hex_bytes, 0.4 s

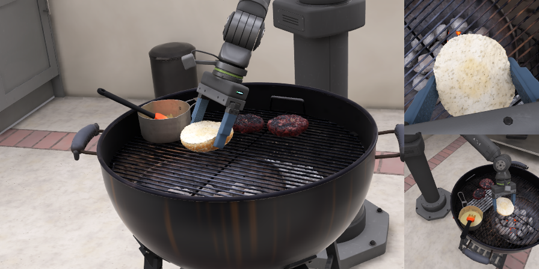R -37 530 1196, -41 88 -24, -51 0 86, 90. Camera 1293, -4 41 91, 100 9 0

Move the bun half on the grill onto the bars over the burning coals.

93254E9D99A683B5022E9
